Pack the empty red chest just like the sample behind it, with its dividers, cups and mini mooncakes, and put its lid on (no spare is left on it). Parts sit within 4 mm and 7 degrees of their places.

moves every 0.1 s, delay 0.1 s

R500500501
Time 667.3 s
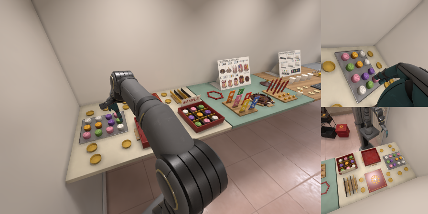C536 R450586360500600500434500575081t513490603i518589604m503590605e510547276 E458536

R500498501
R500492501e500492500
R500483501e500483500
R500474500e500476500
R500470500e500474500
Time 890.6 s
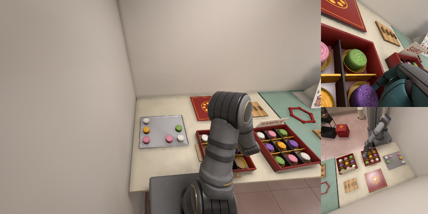C547 R606670331500600500573500569024t513513604i512563606m506537557e544560307 E495548

Rt500505500
Ri501495500m500500501
hold
R500500501
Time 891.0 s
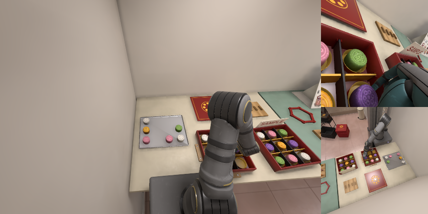C547 R606670331500600500573500569025t513513605i513563606m506537556e544560307 E495548

hold
hold
Rt500502500i500497500
R500499500t500501500i500500499
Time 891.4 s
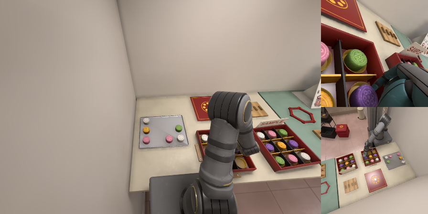C547 R606670331500600500573500569025t513513605i513563606m506537557e544560307 E495548

Rt500499500i500501500
R500497500t500498500i500502500
R500485500t500497500i500502500e496489487
R498471502t500497500i500502500
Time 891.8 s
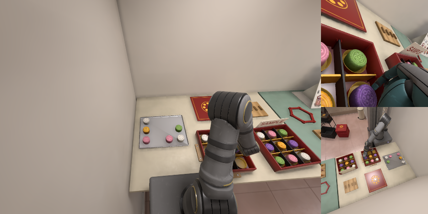C547 R606669331500600500573501569028t513511605i513565606m506537557e543559306 E495548

R487462511501498500500t500496500i500506500m500500502
R474462521500497500500t500499500i500505500m500500504
R460470529500495500500i500503500
R450479533500493500500m500500503
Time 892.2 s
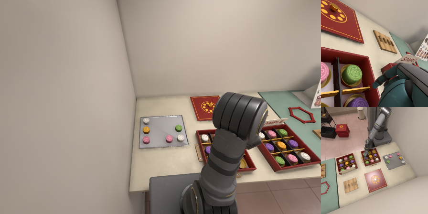C547 R599657337500600500571500571033t513508605i513570606m506537560e540549291 E495548

R443488532500492500500
R439494530500492500500
R437497525500493500500m500500501
R435499520500493500500
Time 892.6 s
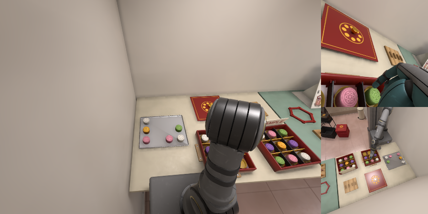C547 R582653346500600500565500576033t513508605i513571606m506537562e533547287 E495548

R433501515500492500500
R432504511500492500500
R432506506500492501500
R433509502500493501500
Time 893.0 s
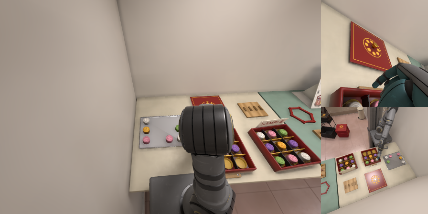C547 R559654351501600500558499582033t513509605i513571606m506537562e520549284 E495548

R434513498500493501500
R438517495500494500500
R449522494500495500500
R463524495500496500500
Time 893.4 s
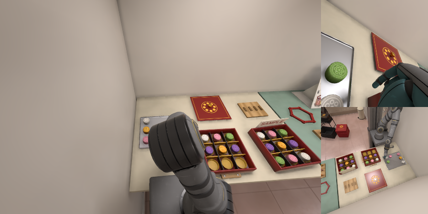C547 R537659350500600500552499586033t513509605i513571606m506537562e506552280 E495548

R480518497
hold
hold
hold
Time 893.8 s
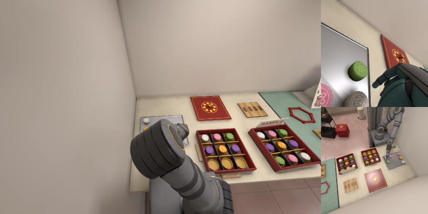C547 R530664349500600501549499587033t513509605i513571606m506537562e498558279 E495548

hold
R501509500t500497500i500502500
R501517500499499501500
R502521500t500498500e486516515
R501518500e487516512
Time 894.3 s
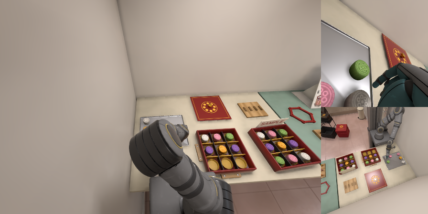C547 R530667349500600500549500587035t513507605i513572606m506537562e497559281 E495548

R501512500e490511507
hold
hold
hold
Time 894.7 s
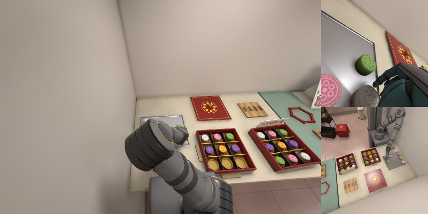C547 R530672349500600500549501587036t513506605i513572606m506537562e493563284 E495548

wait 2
Rt500505500i500497500
Rt500509500i500491500
Rt500503500i500499500
Rt501513498i501489498m500500498
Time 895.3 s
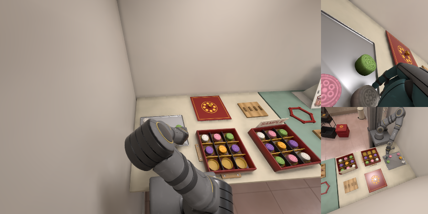C547 R530672349499600500549501587028t513512605i513567606m506537562e493563284 E495548

Rt500502500i500497500m499500500
Rt499500500i500499500
Rt500508499i501490499m500500499
Rt501519496i502480495m500500497
R502492500500501500500t502522495i502478494
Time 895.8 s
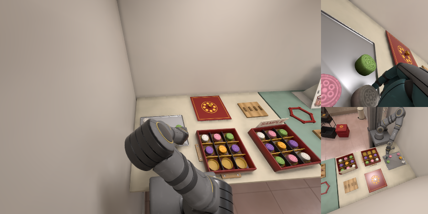C547 R530672349499600500549501587025t513514605i513565606m505537562e493563284 E495548

R505478500500503500500t502520495i502480495m500500497
R514467500500507500500t501517497i502485497m500500497
R526464499500513500500t501513498i502488498
R536469498500519500500t501511498i501490498m500500497
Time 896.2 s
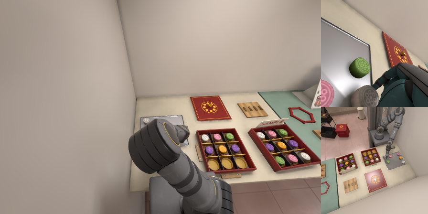C547 R533664349499600500553500585022t513516604i513563605m505537557e500556280 E495548

R540475497500522500500t500508499i500492499
R542481495499524500500t500506499i500494499m500500498
R541485494500524500500t500505499i500494499
R541488493500524499500i500495499
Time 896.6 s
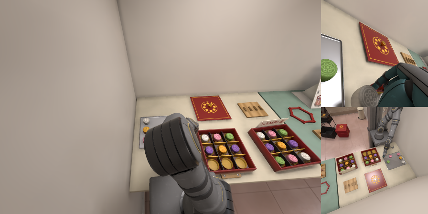C547 R546656348499600500573501569023t513515604i513564605m505537555e506552279 E495548

R540490492500524499500m500500501
R539492491500524499500t501509499i501492499
R539493490500524500500t501511499i502490499m500501500
R539495488500523500500t501512498i502489498m500501498
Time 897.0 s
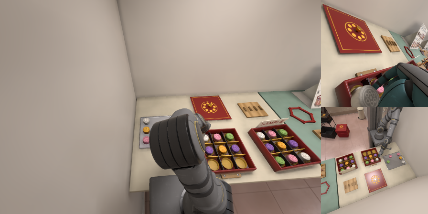C547 R558653345499600500587500549023t513514604i512564605m505537555e507552281 E495548

R538496487500523500500
R537496486499523499500t501510498i501489498
R536497484499524499500t500509499i500490499
R535498483499524499500i500491499
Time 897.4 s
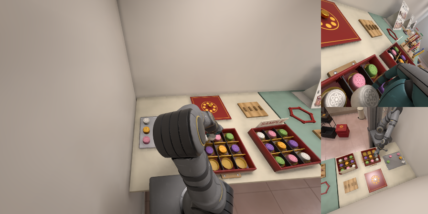C547 R571651340499600500597501523023t513515604i513563605m505538553e509553286 E495548

R535499481500524500500e509504517
R534499480500523500500t501508499i501492499e511504518
R534500479500523500500t501507499i501494499e512504518
R533501478500523499500t501505499i501495499m500500501
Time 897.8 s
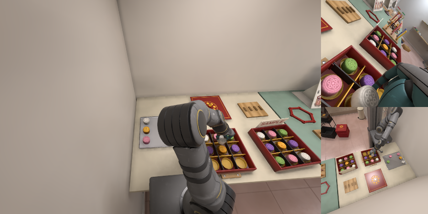C547 R584651333499600500600501491023t513515605i512564605m505538553e512555293 E495548

R532502476500524499500t500505499m500499502
R531503475500524500500
R531504474500523500500t500509499i501491499
R531506472499523500500t501512498i501489498m500500499
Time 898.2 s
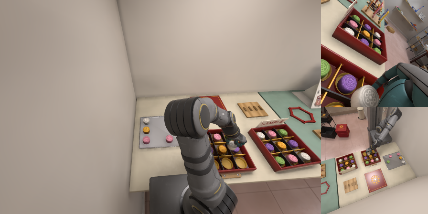C547 R594651326500600500594500467024t513514604i513564605m505537555e515557298 E495548

R530509471499523500500t501513498i501488498
R526512473500521500500
R521515477500518500500t501511499i501490499m500501499
R515515484500512499500
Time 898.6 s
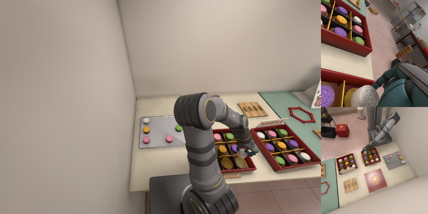C547 R604654316499600500582500443023t513515604i513563605m505537554e522560306 E495548

R508510491t500509499i501491499
R503504497500503500500t500507499i501492499
R500500499500501500500t500505499i500494499
Rt500504499i500495499m500499502
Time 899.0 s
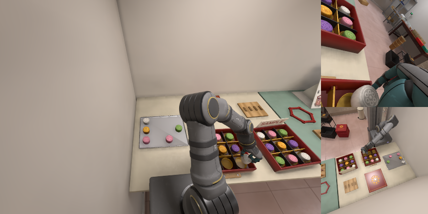C547 R607658312500600500575500434023t513515605i513564605m505538553e526564310 E495548

Rt500503499i500496499m500499503
R500501501t500504500
R500509501t501509499i501493499
R500517500t501513498i501489499m500500499
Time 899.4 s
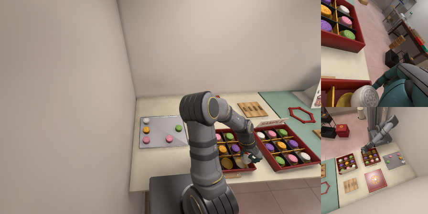C547 R607658312500600500575500434024t513514604i512564605m505537556e526564310 E495548

R501524500i501488498m500501498
R500526500
R500524500t500510498i501490498m500501498
R500520500t500508499i501492499
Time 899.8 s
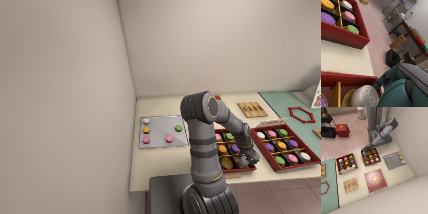C547 R607665312500600500575500434023t513515604i512563605m505538554e527567314 E495548

R500512500t500507499i501493499
R500506500
Rt500506499i501494499m500499501
hold
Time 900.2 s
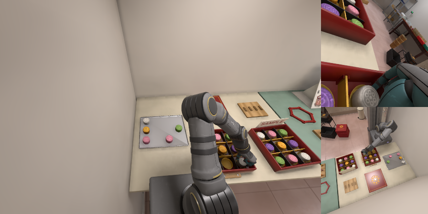C547 R607671312500600500575500434024t513515604i512564605m505538553e529571317 E495548

Rt500507499
Rt501509499i501492499
Rt500504500i500496500
R501498501t500499500i499500500
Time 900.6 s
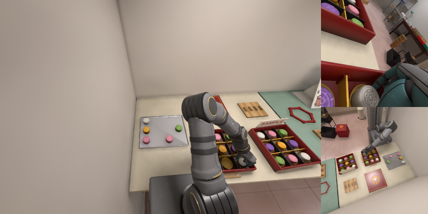C547 R607671312500600500575500434023t513515604i513564605m505537554e529571317 E495548

Ri500501500
Rt500498500i500501500
R500492500t500498500i500502500
R500478500t500497500i500503500
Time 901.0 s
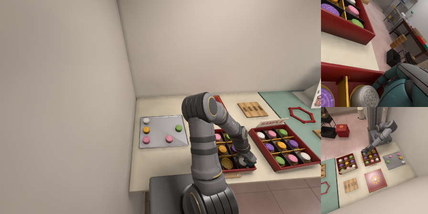C547 R607670312500600500575500434027t513512605i512566605m505537554e529570317 E495548

R496465504500496500500t500496500i500504500
R488458512500490500500t500497500m500500502
R480463521500484500500m500500505
R474472527499480500500m500499506
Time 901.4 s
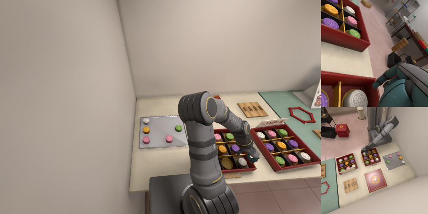C547 R605659314500600500579500439032t513509605i512570605m505537555e525564311 E495548

R471483530499477500500m500500505
R470490531499476500500m500500503
R470495531500476500500m500500502
R471498531500476500500
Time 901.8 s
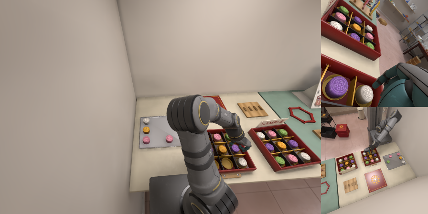C547 R595653324500600500593499462032t513508605i512570605m505537561e516559302 E495548

R471501531500476500500
R471505531500476501500
R473510529500478501500
R478515524500482501500
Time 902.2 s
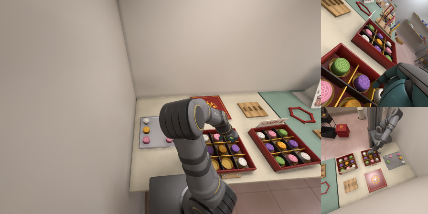C547 R585653335500600499599500490032t513508605i512570605m505536562e512557297 E495548

R485515516500488500500
R492510509
hold
hold
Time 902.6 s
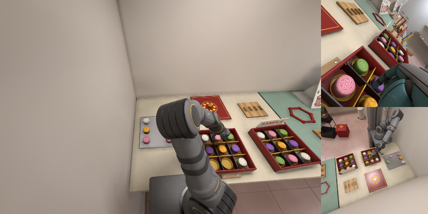C547 R580658340501600499600499504032t513508605i512570605m505536562e510559298 E495548

hold
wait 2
B500498500
B499492500
B499483500
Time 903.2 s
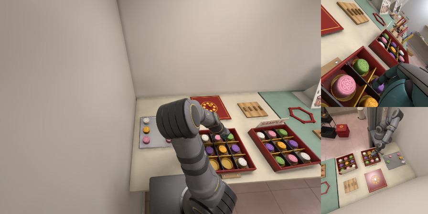C547 R581658340501600500600500503032t513508605i512570605m505536562e510559298 E495548

B498474500
B497465500
B497457499
B497450499
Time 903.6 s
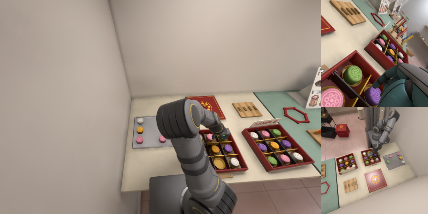C547 R581658340501600500600499503032t513508605i512570605m505536562e508559298 E495548

B496444500
B495439500
B495435499
B495432499
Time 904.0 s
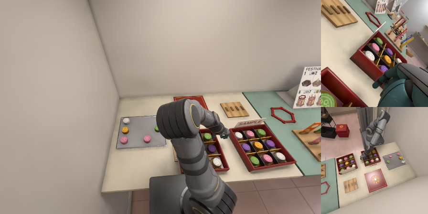C547 R580658340500600500600500503032t513508605i512570605m505536562e506559298 E495548

B495429500
B494428500
B494429499
B495432499
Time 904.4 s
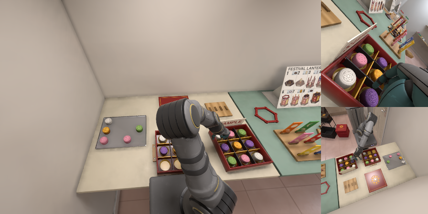C547 R580658340500600500600500503032t513508605i512570605m505536562e509559298 E495548

B495435500
B495438500
B496443499
B497450499
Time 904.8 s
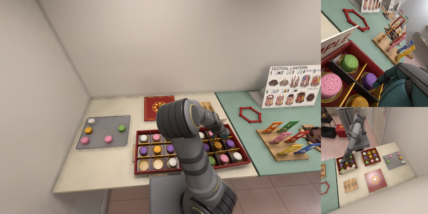C547 R580658340500600500600500503032t513508605i512570605m505536562e509559298 E495548

R499499501500499500500 B497457500
R499499500 B497464500
B498473500
B499482500
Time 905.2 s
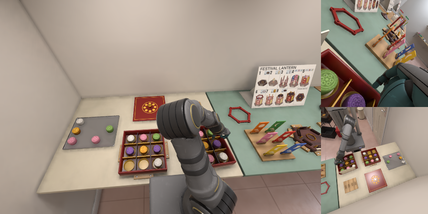C547 R580658340500600500600500504032t513508605i512570605m505536562e508559298 E495548

B499491500
hold
hold
hold
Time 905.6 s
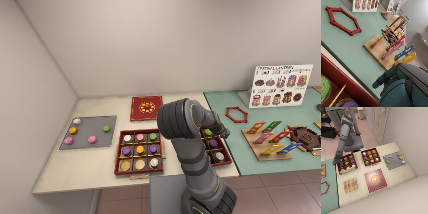C547 R580658340500600500600500504032t513508605i512570605m505536562e510559298 E495548

hold
R488493502500495500500t500499500i500501500
R474487504500490500500t500498500i500503500
R458485507500483500500
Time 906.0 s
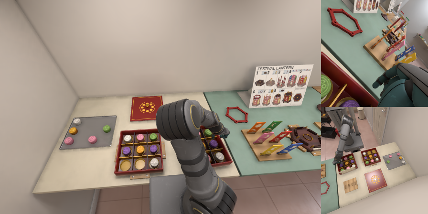C547 R578656340500600500600500507033t513508605i512570605m505536562e509558297 E495548

R448487508500480500500t500498500
R442490509500477500500
R440492509500476500500
R440494509499476501500
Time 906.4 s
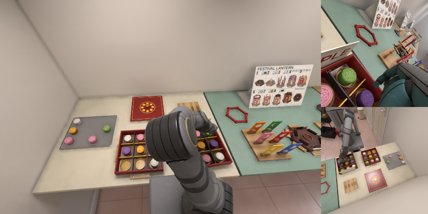C547 R561652343501600500595499531036t513506605i512573605m505536562e505555284 E495548

R439496510499476501500
R440497510500476501500
R439497510500476500500
R440498510500476500500
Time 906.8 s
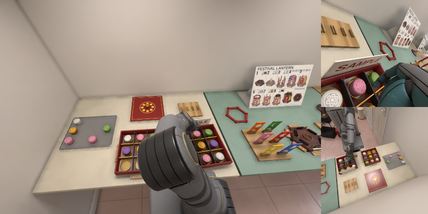C547 R540651347501600500583499556036t513506605i512573605m505536562e502553273 E495548

R439498510500476501500
R439499510500476501500
R439499510500476501500
R440499510500476501500
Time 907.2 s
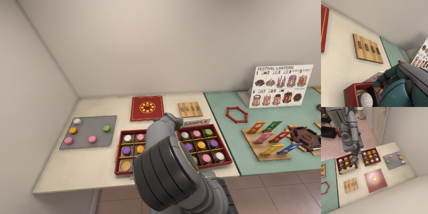C547 R516650350501600500561499579036t513506605i512573605m505536562e501553267 E495548

R440500510500476501500
R440500510500476501500
R440501510500476500500
R440501510500476500500
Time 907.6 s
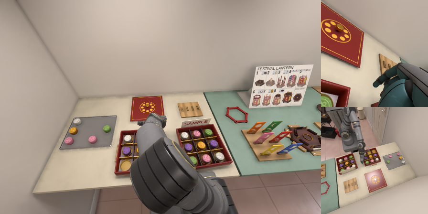C547 R498650353501600500539500592036t513506605i512573605m505536562e500554268 E495548

R440502510500476500500
R440502510499476501500
R440502510499476501500
R440503510500476501500
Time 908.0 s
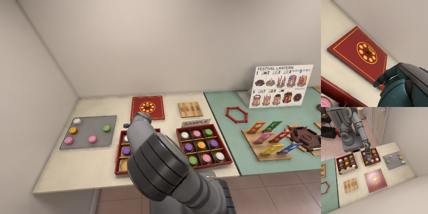C547 R474651357501600500508500600036t513506605i512573605m505536562e498556273 E495548

R440504510500476501500
R440504509500476501500
R440505510500476501500
R440505510500476501500
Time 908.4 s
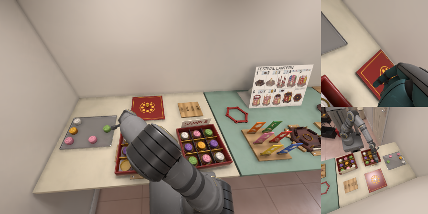C547 R453652360501600500480500598036t513506605i512573605m505536562e495560281 E495548

R440507510500476501500
R440508510500476501500
R441510510500476502500
R441513510500476502500
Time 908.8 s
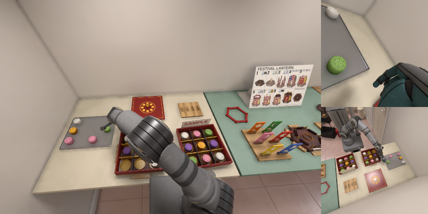C547 R432655363501600500453500588036t513506605i512573605m505536562e493568292 E495548

R443517510499476501500
R452521509499480501500
R465523507500485501500
R481517505
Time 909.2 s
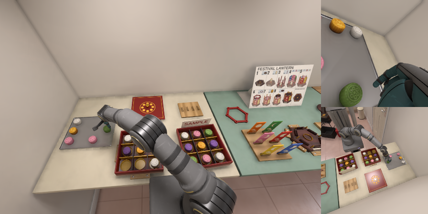C547 R416661366501600500434501576036t513506605i512573605m505536562e491580301 E495548

hold
R499503501500499501500
hold
hold
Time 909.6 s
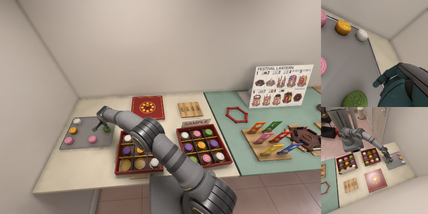C547 R413664367500600500431500572036t513506605i512573605m505536562e489587304 E495548

hold
hold
hold
R501499499
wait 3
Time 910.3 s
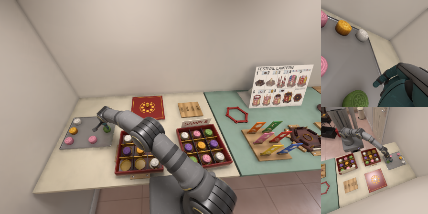C547 R413664367500600500431500572036t513506605i512573605m505536562e489586304 E495548

R501508500
R501516500
R501520500
R501518501
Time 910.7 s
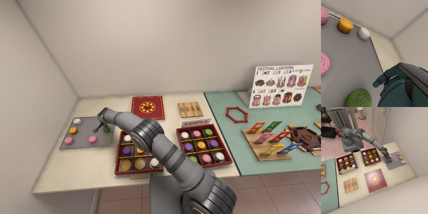C547 R413667367500600500431500572036t513506605i512573605m505536562e489588304 E495548

R501511500
R501505500
hold
hold
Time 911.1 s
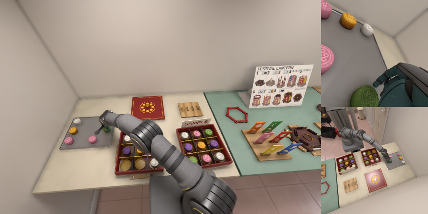C547 R413671367500600500431500572036t513506605i512573605m505536562e488590305 E495548

hold
Rt500505500i500495500
hold
Ri500495500
Rt500504500i500495500
Rt500504500i500495500
hold
